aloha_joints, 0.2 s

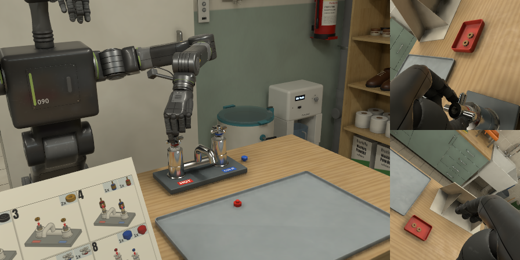R joints 139 4 -76 65 -89 107 -118, 436 39 1340, 0 0 -100, 100 0 0, 96, tips 15 -12 123, 21 106 124, 4 106 125, -13 107 122, -28 104 102. L joints 115 69 -108 111 98 -53 1, 468 258 987, -1 0 -100, -76 65 0, 8, tips 17 -30 123, 16 -62 125, 7 -45 63, -10 -43 56, -22 -42 51. Torso joints 262. Camera 1453 -177 1402, -84 43 -34, 46 88 -4
[2.014, 1.198, -1.883, 1.945, 1.706, -0.918, 0.013, 0.08, 0.017, -0.030, 0.123, 0.016, -0.062, 0.125, 0.007, -0.045, 0.063, -0.010, -0.043, 0.056, -0.022, -0.042, 0.051, 2.421, 0.065, -1.324, 1.128, -1.558, 1.859, -2.062, 1.00, 0.015, -0.012, 0.123, 0.021, 0.106, 0.124, 0.004, 0.106, 0.125, -0.013, 0.107, 0.122, -0.028, 0.104, 0.102, 0.262]

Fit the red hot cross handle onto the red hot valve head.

[2.017, 1.201, -1.881, 1.948, 1.705, -0.919, 0.015, 0.00, 0.018, -0.045, 0.119, 0.018, -0.046, 0.120, 0.007, -0.045, 0.063, -0.010, -0.043, 0.056, -0.021, -0.041, 0.051, 2.421, 0.066, -1.324, 1.132, -1.557, 1.859, -2.060, 1.00, 0.015, -0.012, 0.123, 0.021, 0.106, 0.124, 0.004, 0.106, 0.125, -0.013, 0.107, 0.122, -0.028, 0.104, 0.102, 0.262]
